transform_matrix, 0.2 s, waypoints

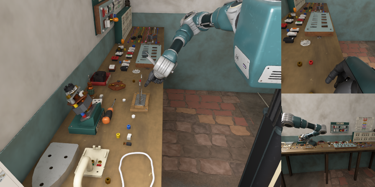R 404 -346 860, 51 -20 -84, -36 -93 0, 16, tips 15 25 125, 15 68 125, 6 44 75, -10 40 66, -22 39 60. Base. Camera 347 635 1375, 9 -86 -51, -100 -10 0
matrix: 0.779 -0.361 0.512 0.404 -0.302 -0.933 -0.197 -0.346 0.549 -0.001 -0.836 0.860; gripper: 0.016; thumb: 0.015 0.025 0.125; index: 0.015 0.068 0.125; middle: 0.006 0.044 0.075; ring: -0.010 0.040 0.066; little: -0.022 0.039 0.060
base: 0.000 0.000 0.000

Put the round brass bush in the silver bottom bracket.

matrix: 0.779 -0.360 0.514 0.421 -0.302 -0.933 -0.197 -0.344 0.550 -0.002 -0.835 0.848; ring: -0.010 0.040 0.065; little: -0.021 0.039 0.059
